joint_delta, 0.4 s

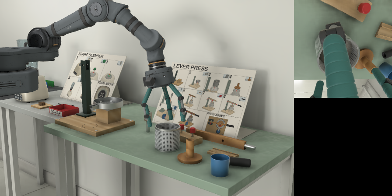R joints -5 60 58 70 -20 44 -134, 498 -447 100, 6 -25 -97, 95 -28 13, 125. Torso joints 804. Base. Camera -318 -1480 484, 56 80 -22, 82 -57 0

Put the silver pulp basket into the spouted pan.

R497503543495504455523500 B500500500
